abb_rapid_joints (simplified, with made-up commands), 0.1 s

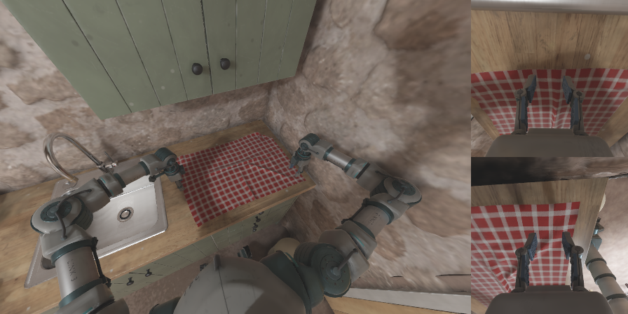R joints 105 83 -110 102 -90 83 -73, 409 -495 963, 0 0 -100, -100 -5 0, 46. L joints 101 25 -109 86 -80 76 -29, 536 101 966, 0 0 -100, 100 5 0, 49. Torso joints 386. Base. Head -20 52. Camera 72 -30 1683, 58 -21 -79, -34 -94 0
T_ROB_R: MoveAbsJ [104.8,82.7,-109.6,102.4,-89.7,83.1,-73.4], v10, fine, tool0;
T_ROB_R: g_MoveTo 46.4;
T_ROB_L: MoveAbsJ [101.2,25.1,-109.1,86.2,-80.0,75.5,-28.7], v10, fine, tool0;
T_ROB_L: g_MoveTo 48.7;
Set_torso [386.0];
Set_base [0.0,0.0,0.0];
Set_head [-20.0,51.5];

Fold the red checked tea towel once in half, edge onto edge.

T_ROB_R: MoveAbsJ [107.3,76.0,-112.5,93.6,-86.6,82.5,-76.2], v400, fine, tool0;
Set_base [0.1,-0.1,0.0];
